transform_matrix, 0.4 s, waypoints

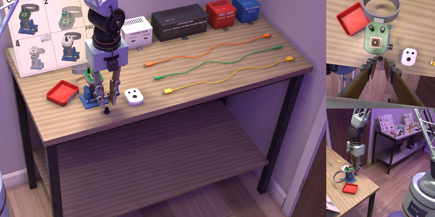R 253 -560 66, 0 -1 -100, 0 -100 1, 28. Base. Camera -1044 -53 1342, 63 -36 -69, -43 -90 7
matrix: 1.000 0.002 0.002 0.253 0.002 -1.000 -0.007 -0.560 0.002 0.007 -1.000 0.066; gripper: 0.028
base: 0.000 0.000 0.000

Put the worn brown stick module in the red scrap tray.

matrix: 1.000 0.002 0.000 0.264 0.002 -1.000 -0.002 -0.557 0.000 0.002 -1.000 0.179
